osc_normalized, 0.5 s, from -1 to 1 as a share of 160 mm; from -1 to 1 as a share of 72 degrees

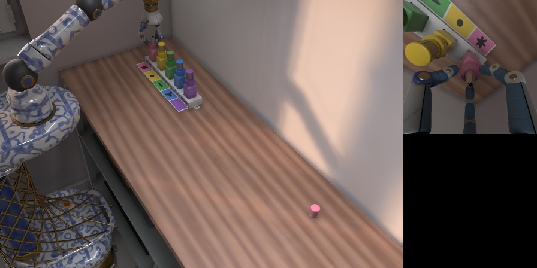R 656 195 133, -1 1 -100, -17 99 1, 44, tips 0 -30 147, 26 15 147, -26 15 146. Base. Camera -34 -1325 1110, 39 62 -69, 85 -52 1

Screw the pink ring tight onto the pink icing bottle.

[-0.001, 0.000, -0.097, 0.006, -0.003, 0.364, 0.71, 0.000, 0.049, 0.003, -0.030, -0.017, 0.003, 0.038, -0.020, 0.000, 0.000, 0.000, 0.000]
